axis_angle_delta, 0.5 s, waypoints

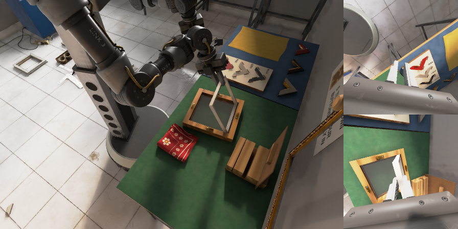R 497 -58 167, 49 -8 -87, 86 -14 50, 13. L 337 226 151, 21 11 -97, 87 44 24, 16. Base. Camera 480 -647 741, -19 55 -81, 96 26 -5

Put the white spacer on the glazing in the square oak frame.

right position: 0.1 -0.1 -0.2; rotation: 0.95 -0.16 -0.28 0.1; gripper: 4.4
left position: -0.1 0.0 0.0; gripper: 1.7
base: 0.0 0.0 0.1
